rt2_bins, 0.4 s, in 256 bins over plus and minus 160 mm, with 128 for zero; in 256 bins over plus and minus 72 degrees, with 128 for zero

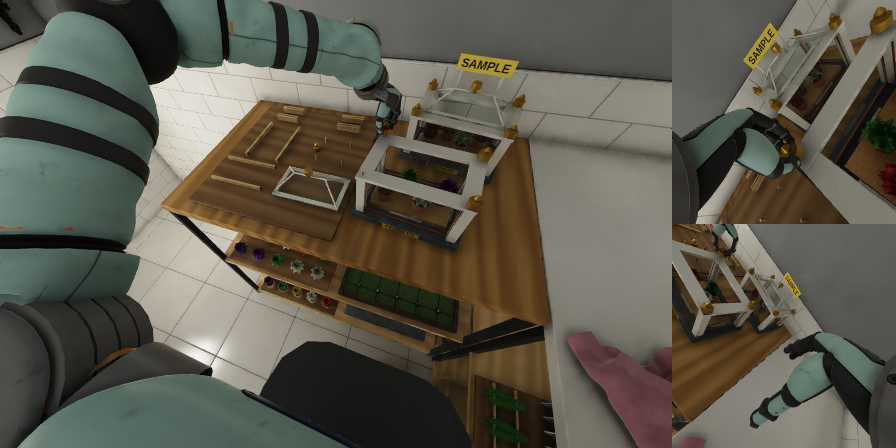R 427 -301 287, 0 0 -100, 98 20 0, 81, tips 13 -10 103, 18 89 104, 3 90 105. L 649 103 161, 0 1 -100, -93 36 0, 15, tips 13 -25 104, 21 -54 105, 5 -52 105. Base. Head 20 47. Camera 155 26 495, 50 24 -83, 34 -94 -6

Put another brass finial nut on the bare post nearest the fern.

0 128 128 128 128 128 128 0 128 128 128 128 128 128 128 128 128 128 128 123 128 128 128 254 128 128 128 128 128 128 128 128 128 128 128 128 128 128
